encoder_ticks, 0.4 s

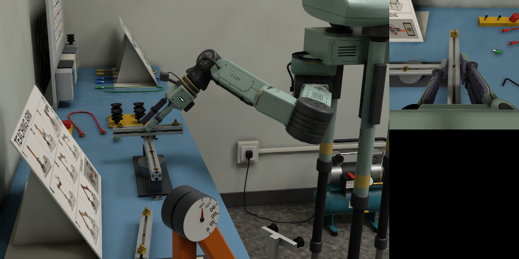R joints -74 91 73 137 118 79 -64, 721 33 959, 73 -1 -68, -1 -100 1, 25. Torso joints 615. Base. Camera 837 1567 1452, -15 -94 -32, -99 16 1
1205,3078,2875,3604,3396,2949,1324,25,615,0,0,2048

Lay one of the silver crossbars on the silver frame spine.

1204,3072,2887,3608,3410,2946,1322,13,616,0,0,2048
